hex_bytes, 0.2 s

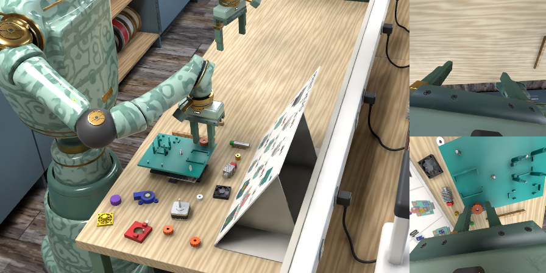R -65 980 1249, 0 100 0, -91 0 40, 33. L 26 904 1659, 1 100 0, -60 0 -80, 110. Base. Camera 1055, -4 61 79, 100 6 0

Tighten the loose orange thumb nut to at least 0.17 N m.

8027FD7FA8038007B9B2D800800800800800800000800800800
